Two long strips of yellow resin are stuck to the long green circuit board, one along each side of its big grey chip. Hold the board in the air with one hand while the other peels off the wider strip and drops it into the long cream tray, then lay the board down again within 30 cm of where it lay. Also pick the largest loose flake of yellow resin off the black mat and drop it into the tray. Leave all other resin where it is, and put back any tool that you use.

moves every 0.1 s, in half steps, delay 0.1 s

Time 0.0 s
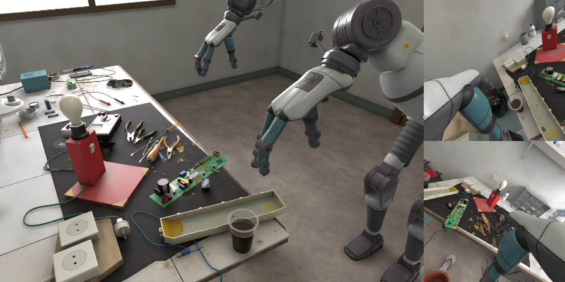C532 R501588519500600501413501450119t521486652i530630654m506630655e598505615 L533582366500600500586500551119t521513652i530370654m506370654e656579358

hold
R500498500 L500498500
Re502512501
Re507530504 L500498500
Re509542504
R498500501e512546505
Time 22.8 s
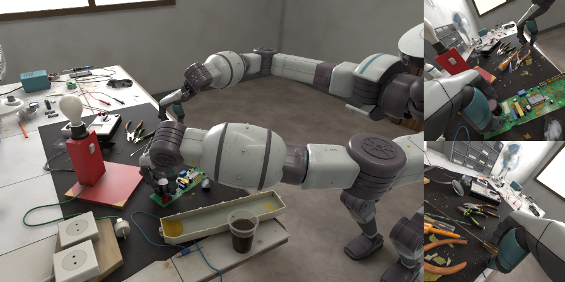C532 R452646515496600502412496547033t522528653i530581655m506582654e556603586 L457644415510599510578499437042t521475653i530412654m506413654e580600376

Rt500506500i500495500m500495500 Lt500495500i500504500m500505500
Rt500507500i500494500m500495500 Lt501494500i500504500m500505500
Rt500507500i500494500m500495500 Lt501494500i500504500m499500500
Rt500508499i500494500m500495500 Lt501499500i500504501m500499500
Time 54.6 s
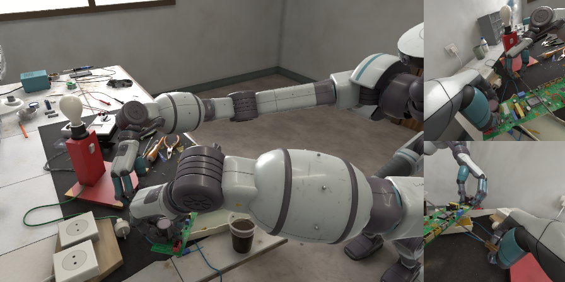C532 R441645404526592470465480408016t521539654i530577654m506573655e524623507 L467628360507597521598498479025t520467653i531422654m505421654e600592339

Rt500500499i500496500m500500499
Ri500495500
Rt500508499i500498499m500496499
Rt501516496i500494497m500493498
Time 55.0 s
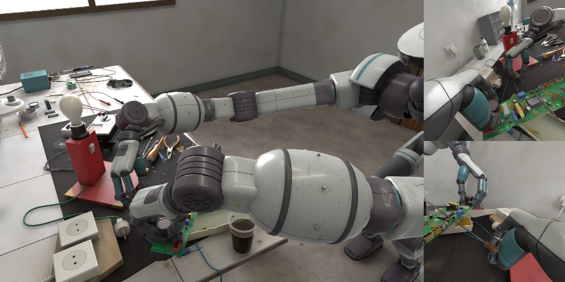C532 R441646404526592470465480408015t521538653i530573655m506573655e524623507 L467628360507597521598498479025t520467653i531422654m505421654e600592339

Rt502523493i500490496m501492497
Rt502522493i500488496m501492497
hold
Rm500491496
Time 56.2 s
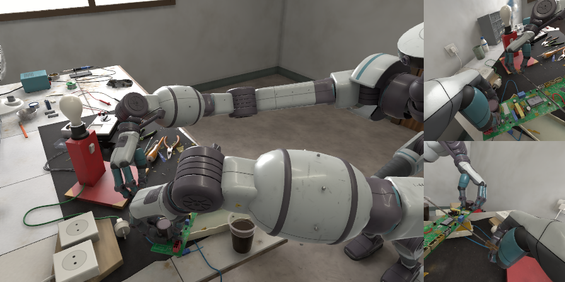C532 R442638407525592470465480409011t522541653i530573654m505572655e524620509 L467628360507597522598498479025t520467653i531422654m505421654e600592339

R515440570504520498500
R514458580506528499500
R513478584508534499500e522488613
R510490581510536499500
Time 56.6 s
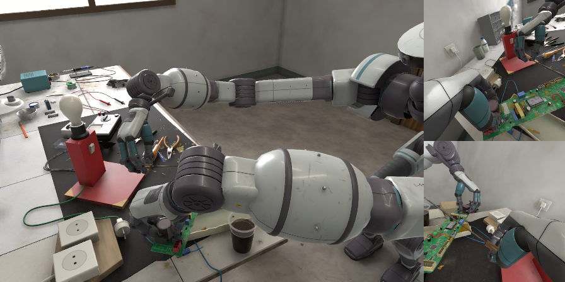C532 R445627421521593470450484415011t522541653i530573654m505572655e526618526 L467627360507597522598498479025t520467653i531422654m505421654e600592339

R508494577508536499500
R508496575508536499500
R508498577510536499500 L500498500
R508498575510536499500
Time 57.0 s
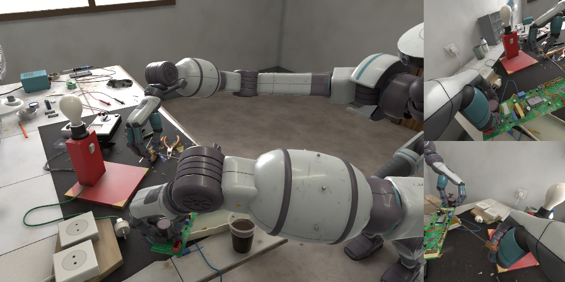C532 R446626438513595472429489431011t522541653i530573654m505572655e531615547 L467628360507597522598498479025t520467653i531422654m505421654e600592339

R508496575508536499500
R508496575508536499500e530478561
R508498575510536499500 L499498512500504500500
R508498575510536499500 L497498532500508500500
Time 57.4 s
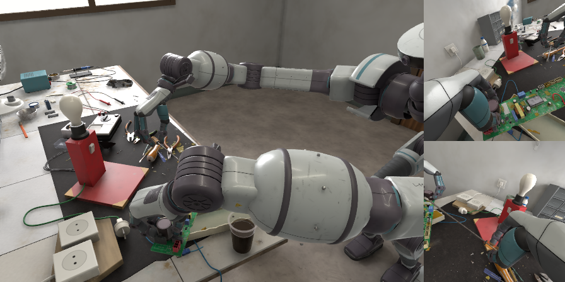C532 R447626455506597475413493452011t522541653i530573654m505572655e538612561 L467628360507597521598498479025t520467653i531422654m505421654e600592339

R506498575510536499500 L492498555500512500500i498520492m501510497e485496525
R506498575510536497500 L490498573500516500500e481494532
R508496573510536499500 L490496579500520500500e476496542
R506496575510536499500 L490498581500520500500
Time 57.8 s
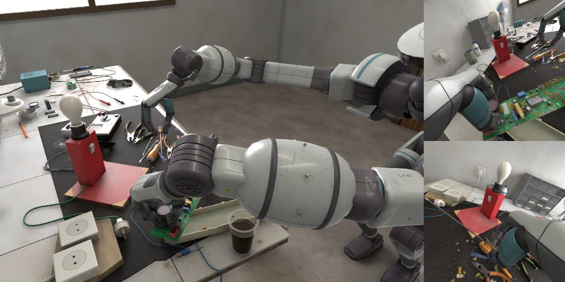C532 R449626471501598481403497477011t522541653i530573654m505572655e544609571 L465627372508598520595498469025t519467653i529421654m505421654e596592343

R506498575510536499500 L488496581502520500500
R506500573510536499500 L487496583502520500500
R506500575512536499500 L487496583500520500500
R506500573512536497500 L489496583500518502500
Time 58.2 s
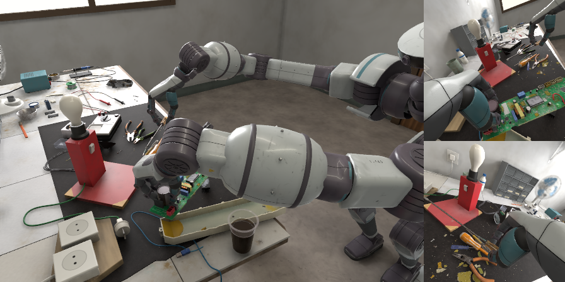C532 R450625487497599488400497503011t522541653i530573654m505572655e549607578 L463627389511598519589499455025t519467653i529421654m505421654e590592354

R506500575510536497500 L490498581500518502500e474494558
R506504573510536499500 L490502579500520500500e473492570
R506516573512536499500 L488510581500520500500
R504530573512536497500 L488524577500518500500
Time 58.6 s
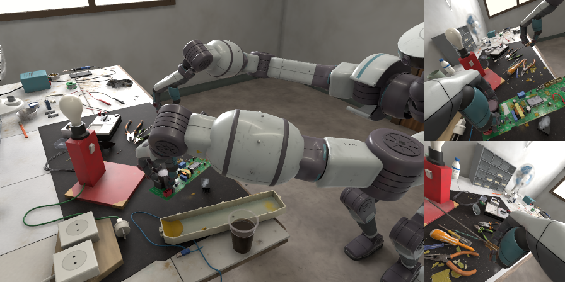C532 R451626503495600496404497529011t522541653i530573654m505572655e552606581 L460627407513598516582499443025t519467653i529421654m505421654e584591367

R502544557508528497500e514500516 L492538557500512500500
R502558536506518499500 L497546532500508500500
R502560516 L501546510
R500554504 L500542502
